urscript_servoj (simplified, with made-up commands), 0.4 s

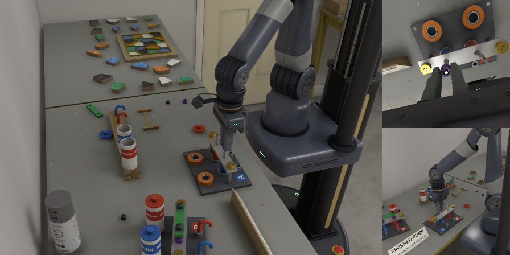R joints -28 15 115 0 50 28, 328 141 119, 0 0 -100, 0 -100 0, 18. Torso joints 420. Base. Camera 702 975 808, -25 -78 -57, -96 30 2
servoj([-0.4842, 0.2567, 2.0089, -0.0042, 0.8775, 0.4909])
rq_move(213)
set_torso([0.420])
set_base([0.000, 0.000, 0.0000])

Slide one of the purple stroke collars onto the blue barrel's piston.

servoj([-0.4832, 0.2790, 2.0216, -0.0042, 0.8416, 0.4904])
rq_move(227)
set_base([0.000, 0.000, -0.0001])
